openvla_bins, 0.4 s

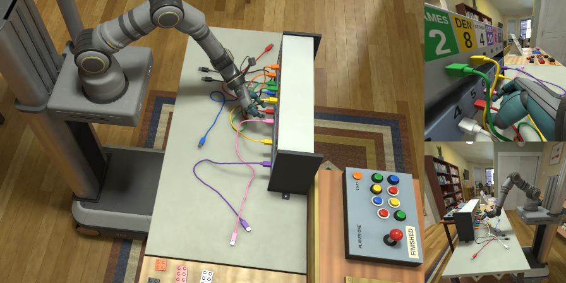R 169 -104 1435, 76 42 50, -12 85 -52, 16, tips 12 19 104, 13 60 105, 5 36 61. Base. Camera 1262, 0 -52 -86

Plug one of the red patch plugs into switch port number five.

109 115 109 128 128 128 68 129 127 128 128 127 128 128 128 129 128 128 128
